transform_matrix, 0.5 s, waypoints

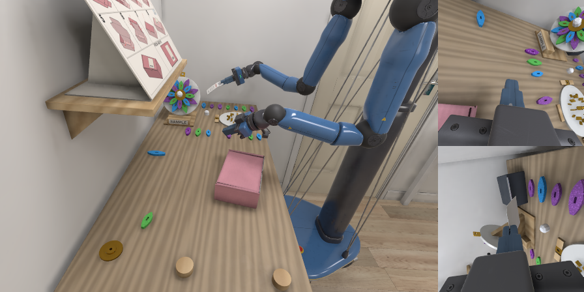R 565 -463 168, 89 15 -42, -42 -6 -91, 0. L 528 83 129, 70 -41 -58, -25 -91 33, 0. Base. Camera 551 922 576, 0 -85 -53, -100 -5 7
right matrix: 0.159 -0.418 0.895 0.565 -0.987 -0.064 0.146 -0.463 -0.004 -0.906 -0.422 0.168; gripper: 0.000
left matrix: 0.663 -0.253 0.705 0.528 0.087 -0.909 -0.408 0.083 0.744 0.332 -0.580 0.129; gripper: 0.000
base: 0.000 0.000 0.000

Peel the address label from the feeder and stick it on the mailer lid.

right matrix: 0.158 -0.416 0.895 0.564 -0.987 -0.066 0.144 -0.460 -0.001 -0.907 -0.422 0.171
left matrix: 0.662 -0.254 0.706 0.527 0.089 -0.908 -0.410 0.086 0.744 0.334 -0.578 0.129
base: -0.033 0.076 -0.030
